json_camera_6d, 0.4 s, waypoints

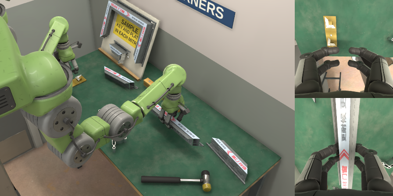R 102 100 1409, 1 73 68, -77 44 -46, 14, tips 19 -14 146, 18 16 146, -18 16 146, -18 -15 146. L -373 -121 1592, 0 73 68, 63 52 -57, 20, tips 18 18 131, 18 -18 130, -18 -18 130, -18 18 130. Base. Camera 1119, 0 -73 -68
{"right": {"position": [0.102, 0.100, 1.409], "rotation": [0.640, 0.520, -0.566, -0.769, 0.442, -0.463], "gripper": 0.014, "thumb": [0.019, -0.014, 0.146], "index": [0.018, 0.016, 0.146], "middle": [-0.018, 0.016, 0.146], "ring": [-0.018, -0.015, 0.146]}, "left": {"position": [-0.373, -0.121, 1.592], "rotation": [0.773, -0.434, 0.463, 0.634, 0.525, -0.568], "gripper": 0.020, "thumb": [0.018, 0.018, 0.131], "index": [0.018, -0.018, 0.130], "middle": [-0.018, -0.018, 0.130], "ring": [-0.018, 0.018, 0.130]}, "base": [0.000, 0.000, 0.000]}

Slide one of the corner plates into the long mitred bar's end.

{"right": {"position": [0.105, 0.098, 1.415], "rotation": [0.640, 0.519, -0.567, -0.769, 0.437, -0.467], "gripper": 0.000, "thumb": [0.018, 0.012, 0.132], "index": [0.018, -0.022, 0.124], "middle": [-0.018, -0.022, 0.124], "ring": [-0.018, 0.021, 0.124]}, "left": {"position": [-0.370, -0.123, 1.598], "rotation": [0.773, -0.428, 0.468, 0.634, 0.523, -0.569], "gripper": 0.020, "thumb": [0.018, 0.018, 0.130], "index": [0.018, -0.019, 0.130], "middle": [-0.018, -0.019, 0.130], "ring": [-0.018, 0.019, 0.131]}, "base": [0.002, 0.001, 0.000]}
